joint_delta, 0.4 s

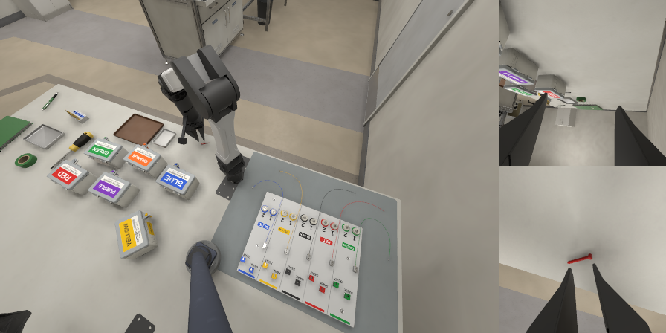R joints -20 1 121 61 97 37, 264 -368 45, -9 -10 -99, 83 54 -13, 23. L joints -1 -48 125 61 73 -21, 240 268 185, 64 -28 -72, 43 90 3, 75. Camera -130 -58 627, 22 -43 -88, -89 -46 0

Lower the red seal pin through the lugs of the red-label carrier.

R569527481496494120500
